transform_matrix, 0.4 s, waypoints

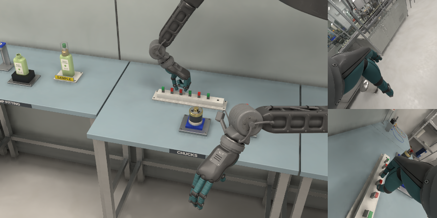R 95 -526 66, 0 1 -100, -55 84 1, 13, tips 15 27 124, 16 67 125, 7 43 74, -10 40 66. L 599 95 292, 0 0 -100, -100 0 0, 96, tips 15 12 123, 21 -106 124, 4 -106 125, -13 -107 122. Base. Camera 1210 593 1171, -53 -59 -61, -74 67 0
right matrix: -0.838 -0.546 -0.001 0.095 -0.546 0.838 0.006 -0.526 -0.002 0.006 -1.000 0.066; gripper: 0.013; thumb: 0.015 0.027 0.124; index: 0.016 0.067 0.125; middle: 0.007 0.043 0.074; ring: -0.010 0.040 0.066
left matrix: 0.000 -1.000 0.000 0.599 -1.000 0.000 0.001 0.095 -0.001 0.000 -1.000 0.292; gripper: 0.096; thumb: 0.015 0.012 0.123; index: 0.021 -0.106 0.124; middle: 0.004 -0.106 0.125; ring: -0.013 -0.107 0.122
base: 0.000 0.000 0.000

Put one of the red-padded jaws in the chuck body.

right matrix: -0.838 -0.546 -0.002 0.095 -0.546 0.838 0.004 -0.527 0.000 0.004 -1.000 0.058; index: 0.015 0.067 0.125; middle: 0.006 0.044 0.074
left matrix: 0.000 -1.000 0.000 0.599 -1.000 0.000 0.000 0.095 0.000 0.000 -1.000 0.292
